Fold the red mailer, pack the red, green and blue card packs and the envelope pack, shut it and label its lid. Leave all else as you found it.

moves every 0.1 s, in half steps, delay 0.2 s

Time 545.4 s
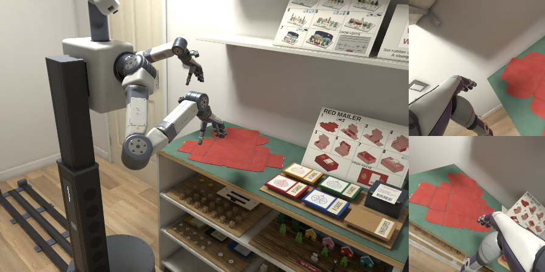C523 R508640566500600500567500575096t515488623i521606624m504606625r487607622l472604602e446620486 L488607684500600500433500425096t515512623i521394624m504394625r487393622l472396602e399584698

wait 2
R500502500e496494501 L500502500e498498500
Re489488502 Le496494499
Re485482503 Le496490499
Re483476504 Le494486499
Re481472504 Le494484499
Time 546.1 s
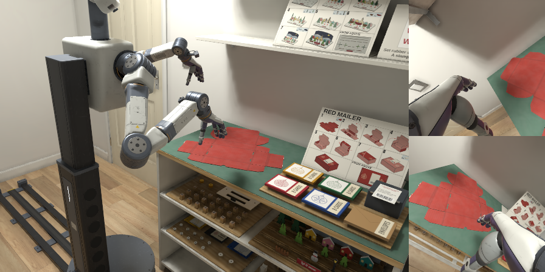C523 R508640566500600500567500575096t515488623i521606624m504606625r487607622l472604602e445619486 L488607684500600500433500425096t515512623i521394624m504394625r487393622l472396602e398584697

Re478468505 Le492482498
Re478466505 Le492482498
Re480464506 Le492478498
Re482464506 Le492478498
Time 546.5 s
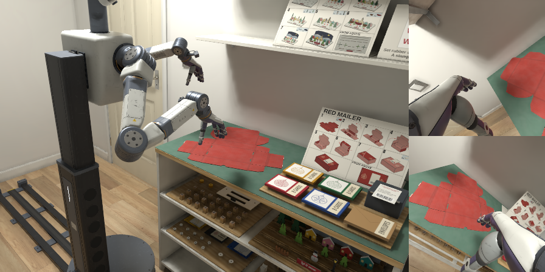C523 R508640566500600500567500575096t515488623i521606624m504606625r487607622l472604602e441613487 L488607684500600500433500425096t515512623i521394624m504394625r487393622l472396602e397581697

Re482466508 Le493478496
Re484468507 Le493480496
Re486470507 Le495482497
Re488474506 Le495484497
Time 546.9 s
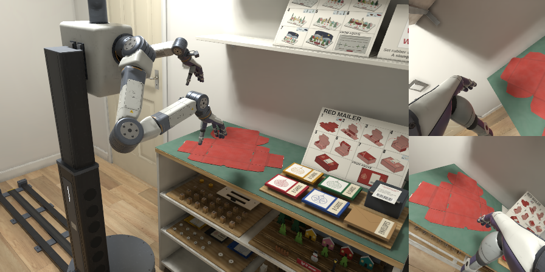C523 R508640566500600500567500575096t515488623i521606624m504606625r487607622l472604602e438606488 L488607684500600500433500425096t515512623i521394624m504394625r487393622l472396602e396576697

R500498500e491480504 L500500500e497486497
Re495486503 L500498500e498490498
hold
hold
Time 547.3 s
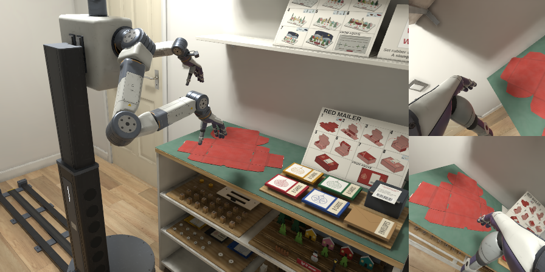C523 R508640566500600500567500575096t515488623i521606624m504606625r487607622l472604602e435601489 L488607684500600500433500425096t515512623i521394624m504394625r487393622l472396602e395573696

hold
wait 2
B500494500
L500500500 B500484500
B500472500
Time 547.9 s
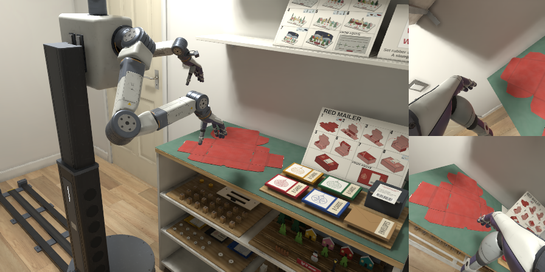C523 R508640566500600500567500575096t515488623i521606624m504606625r487607622l472604602e435600490 L488607684500600500433500425096t515512623i521394624m504394625r487393622l472396602e395572696

B501461500
B501452500
B500446499
B500441499
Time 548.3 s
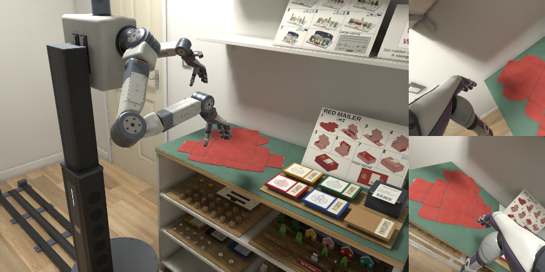C523 R516639559501600500567500575096t515488623i521606624m504606625r487607622l472604602e444600482 L496607677500600500433500425096t515512623i521394624m504394625r487393622l472396602e403572689

B501437500
B501435500
B500436500
B501438500
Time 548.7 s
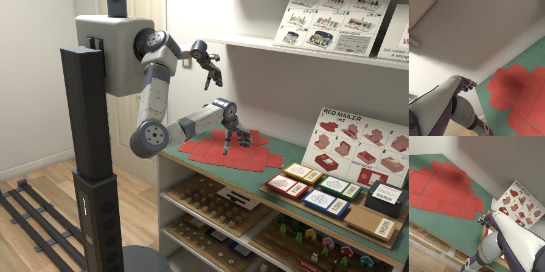C523 R536640541500600500567500575096t515488623i521606624m504606625r487607622l472604602e463600465 L516607659500600500433500425096t515512623i521394624m504394625r487393622l472396602e423572671

B501444500
B500451499
B500460499
B500469500
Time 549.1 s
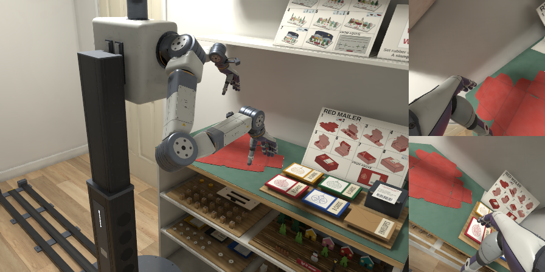C523 R557640523500600500567500575096t515488623i521606624m504606625r487607622l472604602e483600447 L537607641500600500433500426096t515512623i521394624m504394625r487393622l472396602e443572653

B501480500
B501491500
hold
hold
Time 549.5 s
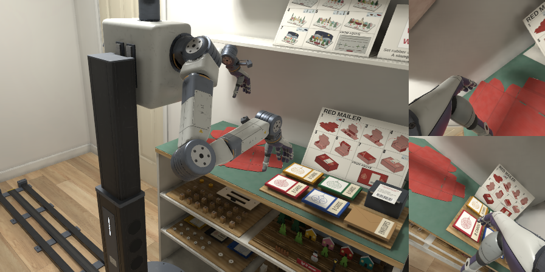C523 R568640513500600500567500574096t515488623i521606624m504606625r487607622l472604602e494600438 L548607631500600500433500426096t515512623i521394624m504394625r487393622l472396602e454572644

hold
hold
hold
hold
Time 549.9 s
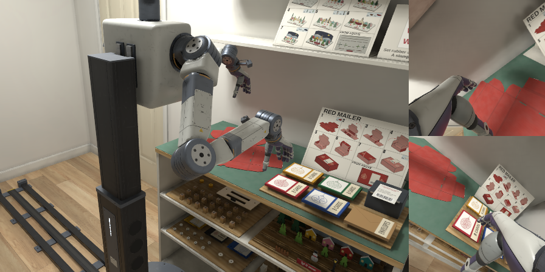C523 R567640514500600500567500574096t515488623i521606624m504606625r487607622l472604602e494600437 L547607632500600500433500426096t515512623i521394624m504394625r487393622l472396602e454572644

hold
hold
hold
R500500502
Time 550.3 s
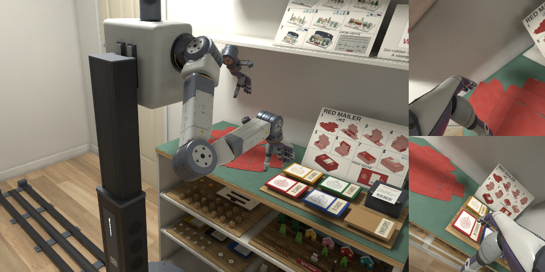C523 R568640513500600500567500574096t515488623i521606624m504606625r487607622l472604602e494600437 L548607631500600500433500426096t515512623i521394624m504394625r487393622l472396602e454572644

R500504510502500502500
R499508524503498503500
R496510538503496505500
R492512554505494507500e531518517
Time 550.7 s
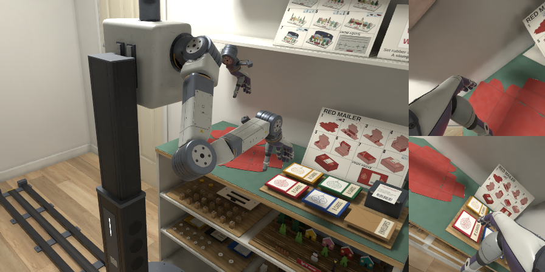C523 R567640514500600500567500574096t515488623i521606624m504606625r487607622l472604602e495600438 L548607632500600500433500426096t515512623i521394624m504394625r487393622l472396602e454572644

R488514565507494508500e540520521
R485516577507492508500e547522527
R483516586504490509500e554526535
R481516592504488509500e563524541
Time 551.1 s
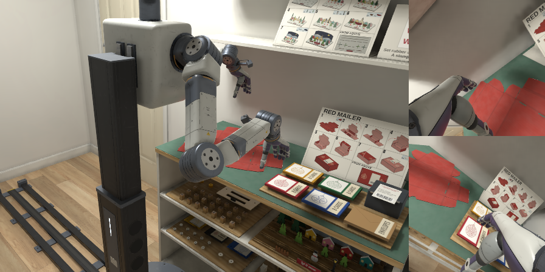C523 R566643524495600503564500577096t515488623i521606624m504606625r487607622l472604602e500604441 L548607632500600500433500426096t515512623i521394624m504394625r487393622l472396602e454572644

R477516595502488509500e566522543
R473514594501488506500e572518547
R473512592497488505500e575514550
R475514587493486503500e578508552
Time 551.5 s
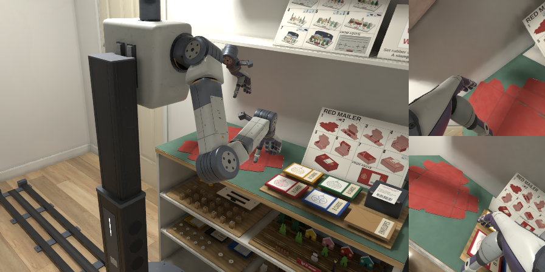C523 R562646540489599505559502581096t515488623i521606624m504606625r487607622l472604602e513609449 L548607632500600500433500426096t515512623i521394624m504394625r487393622l472396602e454572644

R476514579492486500500e580502553
R479516567489488495500e579494550
R485516556487490493500e579486550
R494516544486492489500e575478548
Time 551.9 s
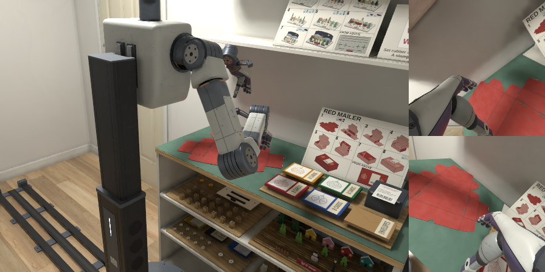C523 R556649560486599500550507586096t515488623i521606624m504606625r487607622l472604602e529611461 L548607632500600500433500426096t515512623i521394624m504394625r487393622l472396602e454572644

R503518531485494486500e572474545
R514518521483496484500e569470542
R522518513484498482500e565466537
R530516505484500480500e558462533
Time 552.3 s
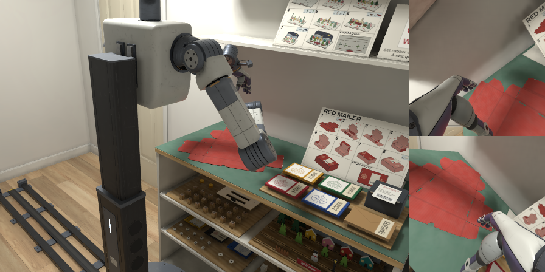C523 R554653569494599488545513588096t515488623i521606624m504606625r487607622l472604602e544607471 L548607632500600500433500426096t515512623i521394624m504394625r487393622l472396602e454572644

R535514498486502480500e551462528
R539512492486504480500e546462523
R539510488488504481500e541464519
R539506488490504481500e534466514
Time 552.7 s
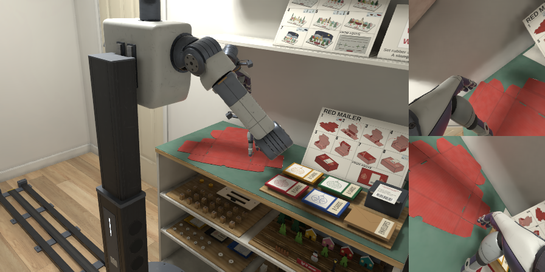C523 R561656571508597477547517587096t515488623i521606624m504606625r487607622l472604602e556600478 L548607632500600500433500426096t515512623i521394624m504394625r487393622l472396602e454572644

R538504486491504484500e526472510
R531502489493502486500e521476507
R525500491496502491500e515482505
R516500493497502493500e510488502
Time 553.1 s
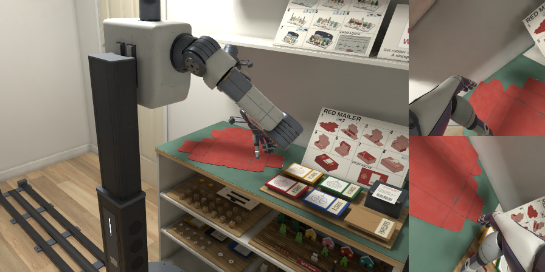C523 R569657568519593469552517584096t515488623i521606624m504606625r487607622l472604602e563593481 L548607632500600500433500426096t515512623i521394624m504394625r487393622l472396602e454572644

R509500496
hold
hold
hold
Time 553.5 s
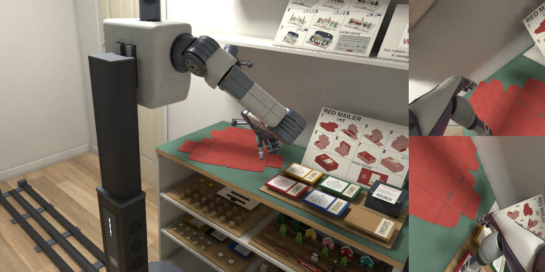C523 R573658566524591467554516583096t515488623i521606624m504606625r487607622l472604602e566591482 L548607632500600500433500426096t515512623i521394624m504394625r487393622l472396602e454572644

R498504500 L470528508503502505500
R498508500 L438558513504504511500
R498510502 L420574517505506513500
R498510502 L418572519505506513500
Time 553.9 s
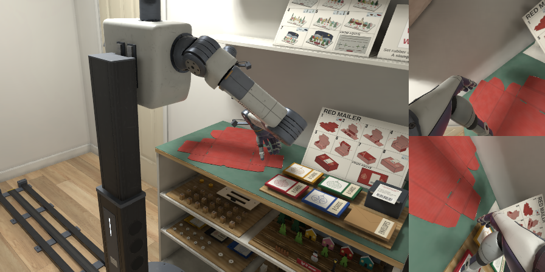C523 R573658566523591467554516583096t515488623i521606624m504606625r487607622l472604602e566591482 L544610632498600501433499426096t515512623i521394624m504394625r487393622l472396602e453573644

R500512500 L420572517505506513500
R502512498 L423574516505506513500e438516513
R502512498 L425572516507506514500e440512511
R500510500 L422574517507506514500e441512509
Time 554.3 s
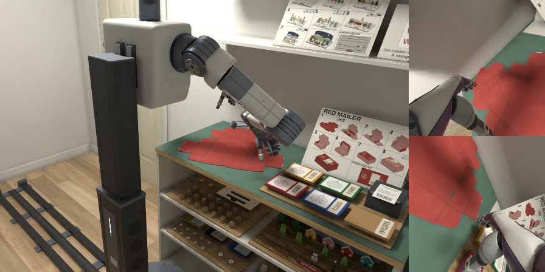C523 R573660566524591467554516583096t515488623i521606624m504606625r487607622l472604602e565591482 L527625636488599505430495429096t515512623i521394624m504394625r487393622l472396602e439579647

R498510502 L420574517505506513500
R498510502 L420572517505504513500
R500512500 L420572517505504515500
R500512500 L423572516505506513500
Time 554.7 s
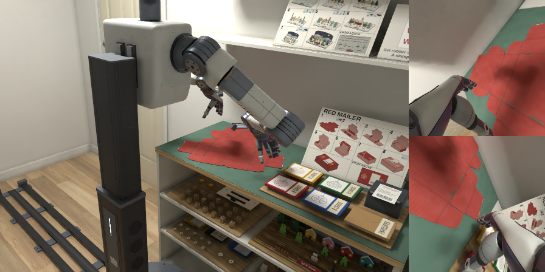C523 R573662566524591467554516583096t515488623i521606624m504606625r487607622l472604602e564592483 L513638639481598510428493431096t515512623i521394624m504394625r487393622l472396602e427582649

R500510500 L425572516505506513500
R500510500 L423574516507506514500e453506498
R500510500 L422572517507506514500
R500510500 L424568518505504513500
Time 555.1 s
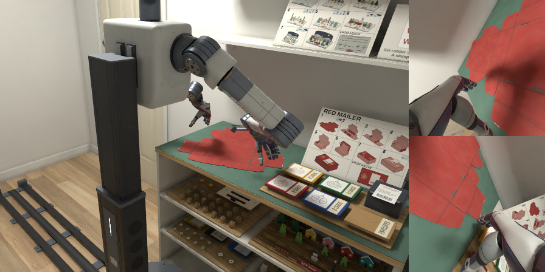C523 R573665566524591467554516583096t515488623i521606624m504606625r487607622l472604602e564593483 L494655643470594515426487434096t515512623i521394624m504394625r487393622l472396602e416585649

L451546509502502509500
L481518504502502502500
R500502498
L502498500
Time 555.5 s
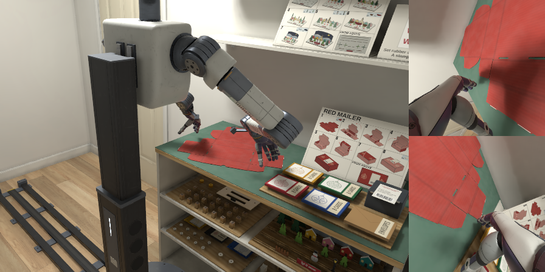C523 R573666566524591467554516583096t515488623i521606624m504606625r487607622l472604602e563594483 L482666646464591519425484436096t515512623i521394624m504394625r487393622l472396602e408586648

hold
hold
R502528500 L506528501
R506554501 L510554502
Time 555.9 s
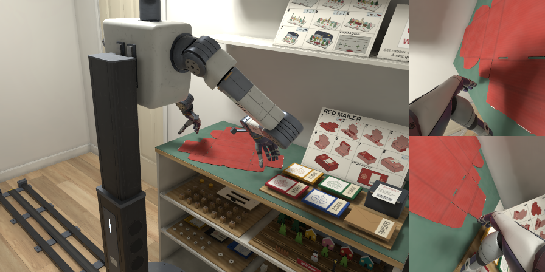C523 R573666566524591467554516583096t515488623i521606624m504606625r487607622l472604602e563594483 L482666646464591519425484436096t515512623i521394624m504394625r487393622l472396602e408586647

R504562501 L508562500
R503546503 L504546501
R500526500 L500526500
R498508500
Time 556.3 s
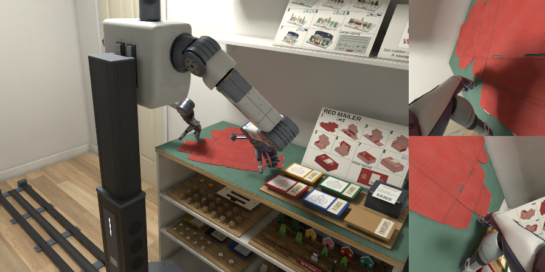C523 R574676566523591467554516583096t515488623i521606624m504606625r487607622l472604602e561597485 L483676646464591519425484436096t515512623i521394624m504394625r487393622l472396602e410590645

hold
hold
hold
R492502519i502499501 L510502484e516502500
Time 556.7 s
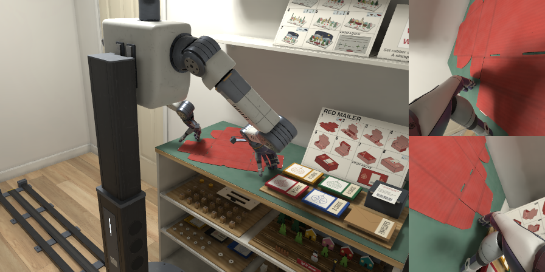C523 R574678566524591467554515583096t515488623i520607624m504606625r487607622l472604602e560598485 L483678646465591519425484436096t515512623i521393624m504394625r487393622l472396602e411591644

R479502530 L518502467
R461502510i503500500e495508513 L510502472i501502501
R448502478 L496502489
R440502456i503501500 L486500497i502502501
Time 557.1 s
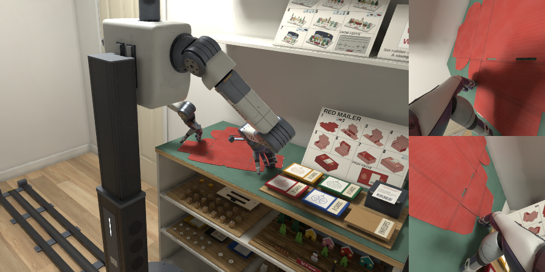C523 R571677570524592468554515583096t515488623i519604625m504606625r487607622l472604602e559600487 L485678642465591519425485436096t515512623i520393624m504394625r487393622l472396602e413592644

R435502451i503501500 L482500498
R433502452 L482502498
R434502457i504500500 L486502499i502502501
R435502459 L488502499
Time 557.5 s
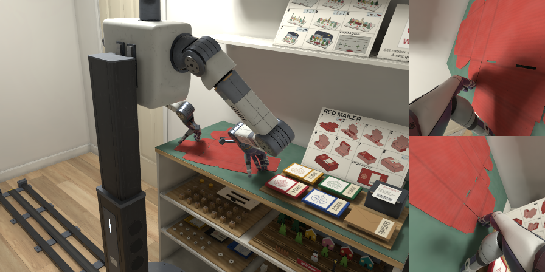C523 R559677562524592468554515583096t515488623i520607624m504606625r487607622l472604602e558600483 L483677641464591520425485436096t515512623i520394624m504394625r487393622l472396602e412592644

R433502459e488504479 L486502499
R431502458i503500500 L484502497i502502501
R431502458 L485502495
R433502460 L485502495
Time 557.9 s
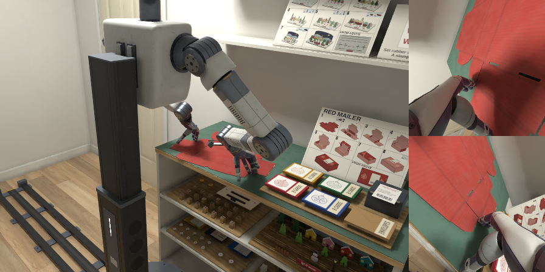C523 R547677553524592468554515583096t515488623i521605624m504606625r487607622l472604602e554601477 L480678641465591520425485436096t515512623i521394624m504394625r487393622l472396602e409592644

R431502460 L485502495i502502501
R431502462i503502500 L485502495
R434502465 L487502495
R455500472i502501500 L491500502
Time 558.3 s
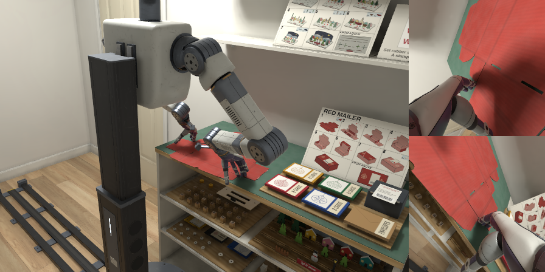C523 R534677545524592468554515583096t515488623i521605624m504606625r487607622l472604602e550603472 L477677640465592519425485436096t515512623i521394624m504394625r487393622l472396602e407592644

R482494480 L494494509i502503501
R507464495499498504500i502498501e522478495 L497470512498500500500
R528436512503498507500i499498501 L497448512495500497500i500501501
R554446535505500513500i498499500 L494452517489500493500i498498499
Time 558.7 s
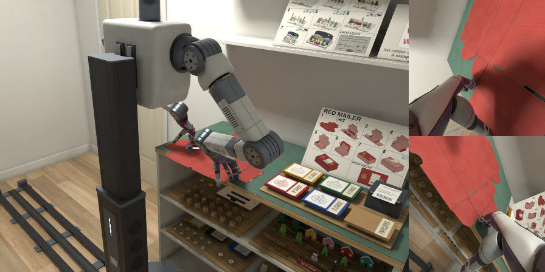C523 R526676540524592467554516583096t515488623i523607624m504606625r487607622l472604602e547605469 L475677641464591519425484436096t515512623i523396625m504394625r487393622l472396602e405591644

R575476551508500518500 L489470522482500488500
R586494562512500521500 L487484524479500485500
R590496565513500523500 L487492524479500485500
R588496563513500523500e537466517 L489496522481500485500
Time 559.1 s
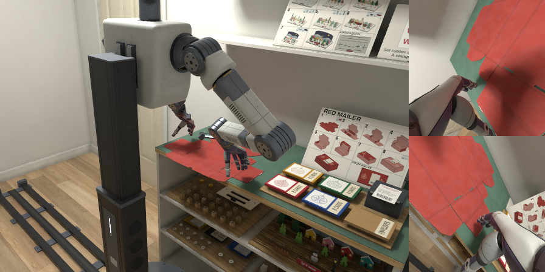C523 R538668548515595472552517584096t515488623i522605624m504606625r487607622l472604602e554597469 L474668644470595511424483437096t515512623i521398625m504394625r487393622l472396602e398584647

R590498563514502521500e534470522 L488498524479500485500
R590498563514502521500 L487498522479498485500
R581498559512500519500 L487498520481498485500
R552498540510500512500 L491500514488500489500
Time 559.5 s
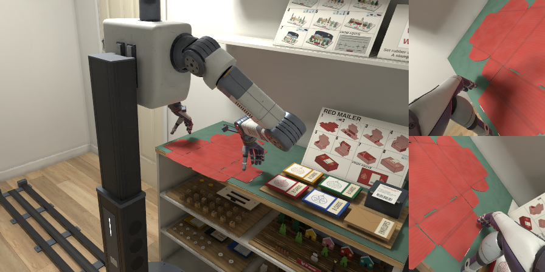C523 R555668561499598480549518585096t515488623i521606624m504606625r487607622l472604602e562591472 L472668648480598497422482440096t515512623i521399626m504394625r487393622l472396602e390579648

R521500517
R502500500
L500498498
hold
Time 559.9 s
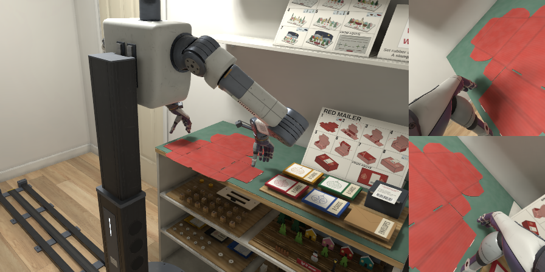C523 R564668569491598485548518586096t515488623i521606624m504606625r487607622l472604602e565589476 L471668650486599490421483441096t515512623i521399626m504394625r487393622l472396602e385575648

hold
R506530501500498500500 L502530498500498500500e514512501
R510556502 L503556497
R505558497 L500556492500498500500
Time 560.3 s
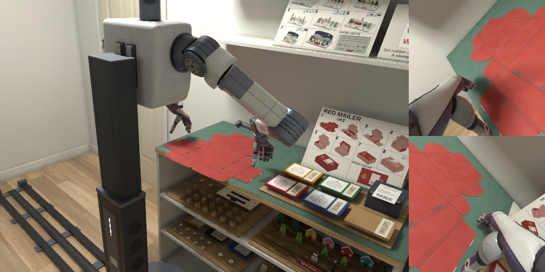C523 R564668569492599485548517586096t515488623i521606624m504606625r487607622l472604602e565589476 L471668650486599490421483441096t515512623i521399626m504394625r487393622l472396602e385575648

R496536491 L494536490
R485518482 L485518482
R477508474 L479506477
R469506464 L469506466
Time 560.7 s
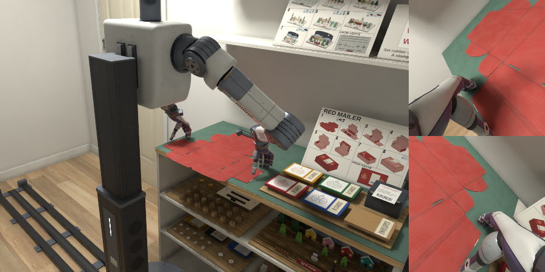C523 R565677568492599485547517586096t515488623i521606624m504607625r487607622l472604602e563593478 L471677649487599490422483440096t515512623i521399626m504393625r487393622l472396602e388580647

R463506457m501495501 L464504461m501504501
R458506452m501494502 L461504456497502503500i500495498
R456506451 L461504454m500505501
R456506451m501493502e494486470 L459504454i501495498
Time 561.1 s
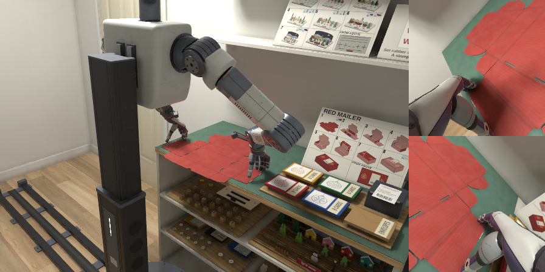C523 R559677561493599486547516587096t515488623i521606624m504610624r487607622l472604602e561592472 L465677642487599490422484440096t515512623i521398625m504391625r487393622l472396602e383580645

R458506452495502503500m501492502 L461504456i501495498
R466506460 L467504464i501495498
R472500469i499499500m500492501 L477500474m500503501
R477468485496494499500 L505472487498500502500i501495498m500504501
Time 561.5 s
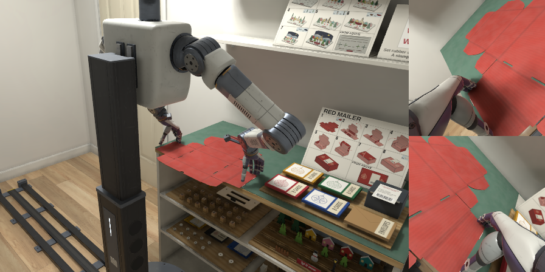C523 R551677552493599486548516586096t515488623i521606624m504609625r487607622l472604602e560589465 L458677634487599490421484440096t515512623i521396625m504393625r487393622l472396602e378580642

R478436497499488496500m500493501 L535446498500498500500e513486515
R468438497502478490500i500501500m500501500 L568452497501496496500i500498499m500499500e537506517
R453466483503470486500m500504499 L587480485501492494500i500499500e559536509
R442486475503466484500m500505499 L597498477502490492500m500497500
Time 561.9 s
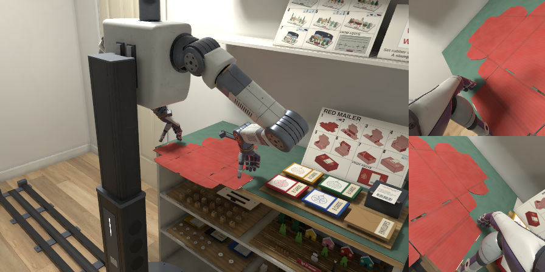C523 R546669550496599486544515589096t515488623i521605624m504601626r487607622l472604602e560586462 L461670632488599490422484440096t515512623i522394624m504397626r487393622l472396602e377578643

R443492473505466485500 L602502476502490492500i500499500
R440492474505464485500m500502500 L600504475502492492500
R440492474506464483500 L600504475504490491500
R442494475506464483500 L600504475504490491500i500499500e584546482
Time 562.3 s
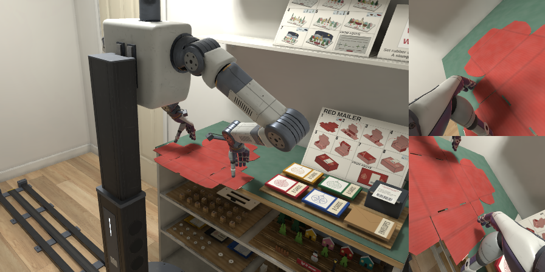C523 R535666545510599490523508597096t515488623i521606624m504606625r487607622l472604602e559584457 L481670627493599490425488435096t515512623i521394624m504394626r487393622l472396602e390587643

R444494473506466483500 L600504475502490490500e586540480
R444496473506466483500 L599502477502490490500e585536476
R444500475506468481500 L600504475504490493500e585536470
R446504478509468479500 L600504475504490493500e586532466
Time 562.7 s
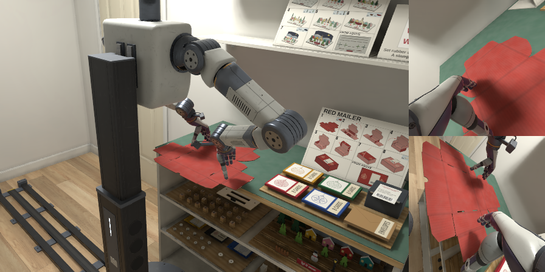C523 R524664540524597498499502600096t515488623i521606624m504606625r487607622l472604602e556583453 L502671623500600492429494429096t515512623i521394624m504394626r487393622l472396602e407597640

R448508478511470478500 L592504475502492492500e580526464
R451514481511472478500 L559502484501494494500e548514476
R453518483513472476500 L524500495
R456522486514474474500
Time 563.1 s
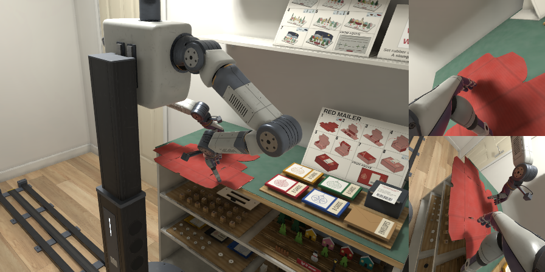C523 R514665536537592511477498597096t515488623i521606624m504606625r487607622l472604602e552585450 L521671618505600493434499425096t515512623i521394624m504394626r487393622l472396602e425603633

R454524486516474475500
R457526488516476473500
R462530487518478473500
R464532488518478473500e474528505
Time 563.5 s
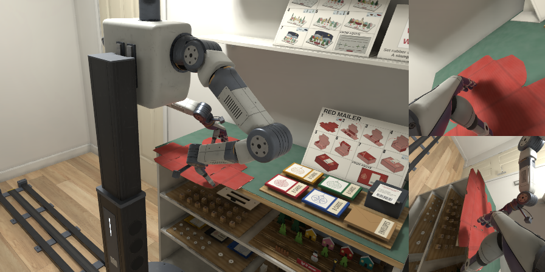C523 R505669534549582528458494591096t515488623i521606624m504606625r487607622l472604602e546589448 L522671618506600494434499425096t515512623i521394624m504394626r487393622l472396602e427604632

R464532488518478473500
R463530492516478473500
R463532490516478473500
R463536490516476473500
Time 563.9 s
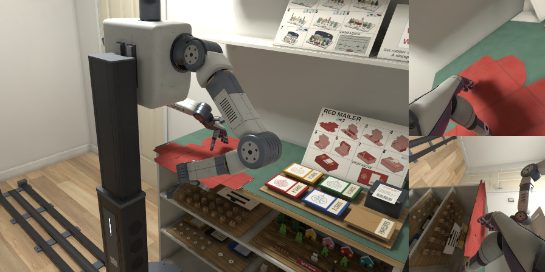C523 R498675532558567547443492582096t515488623i521606624m504606625r487607622l472604602e540595448 L522671618506600494434499425096t515512623i521394624m504394626r487393622l472396602e427604632

R465544490518478473500
R466558496518480475500
R471576502518482475500
R481594510515490481500
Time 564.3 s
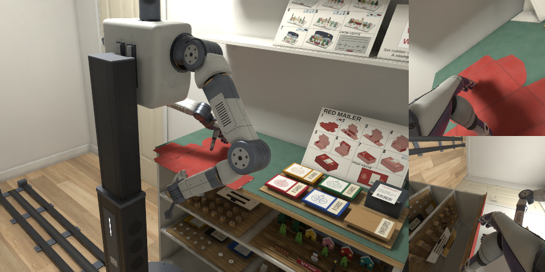C523 R490682531560548563430494571096t515488623i521606624m504606625r487607622l472604602e533602451 L522671618506600494434499425096t515512623i521394624m504394626r487393622l472396602e427604632

R491598514509496488500
R496568509
R500528502500500498500
hold
